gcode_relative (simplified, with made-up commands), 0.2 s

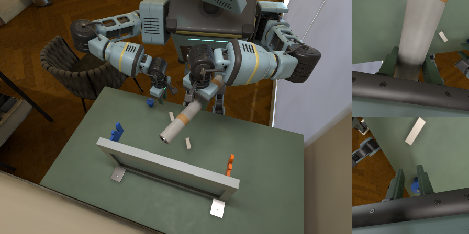R 350 -181 103, -1 0 -100, 95 -31 -1, 25. L 476 0 278, 0 1 -100, -50 -87 -1, 43. Base. Camera 916 23 883, -52 -13 -85, -18 98 -5

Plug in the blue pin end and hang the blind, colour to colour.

T2 G91 G1 X0.0 Y0.0 Z0.0 A0.0 B0.0 C0.0 S33.5
M100 (base) 0.9 -1.6 -0.6
